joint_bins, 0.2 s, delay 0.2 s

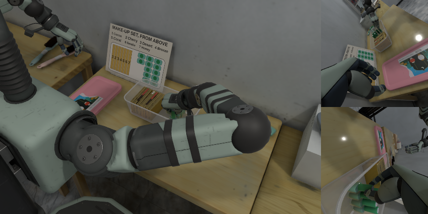R joints 124 57 40 120 19 -17 -137, 444 -153 73, 41 13 -90, -23 97 3, 4, tips 13 26 104, 13 49 105, 6 38 53, -8 36 47. L joints 140 80 59 119 64 -28 -102, 399 281 174, 1 0 -100, -47 88 -1, 23, tips 12 -22 104, 18 -57 105, 4 -57 106, -11 -57 102. Torso joints 620. Base. Camera -146 -520 795, 57 41 -71, 57 -82 -1

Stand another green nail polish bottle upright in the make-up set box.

128 128 128 128 128 128 128 27 128 124 129 128 132 129 128 128 128 128 128 128 128 128 128 128 128 128 128 73 128 128 128 128 128 128 128 128 128 128 128 128 128 128 128 128
